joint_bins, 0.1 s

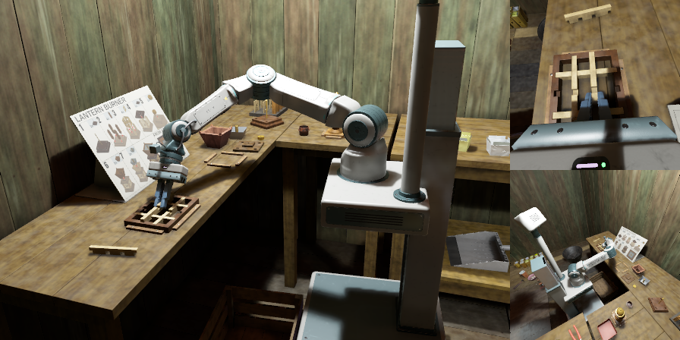R joints 21 71 69 87 134 -39 -39, 630 304 26, 7 60 -80, 99 -11 1, 10. Torso joints 403. Base. Camera 39 1432 637, 24 -89 -38, -97 -24 -4

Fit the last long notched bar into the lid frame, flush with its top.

128 128 128 128 128 128 128 1 128 128 128 128
